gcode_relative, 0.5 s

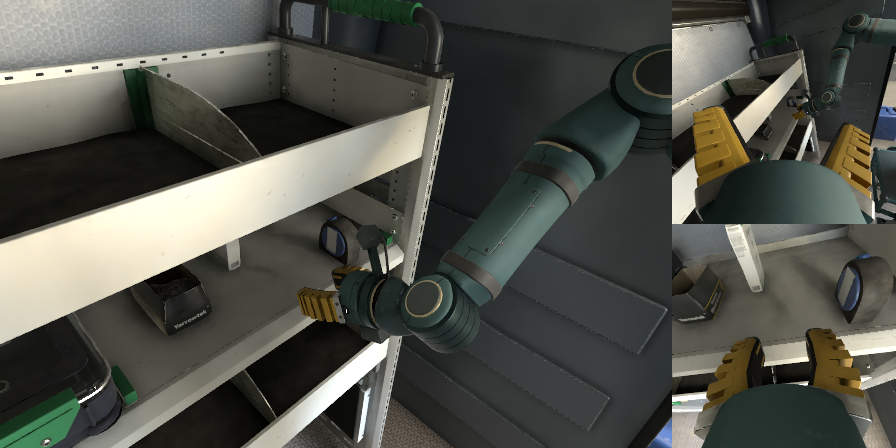R 645 -21 845, 91 0 -42, 0 -100 0, 46. L 458 356 1139, 45 -89 -7, -82 -38 -42, 87. Camera 322 317 1261, 57 -62 -54, -71 -70 5

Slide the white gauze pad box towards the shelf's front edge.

T1 G91 G1 X92.3 Y40.0 Z2.2 A-0.2 B-0.7 C0.3 S44.8
T2 G91 G1 X-0.2 Y0.5 Z0.0 A0.0 B0.0 C0.0 S87.1
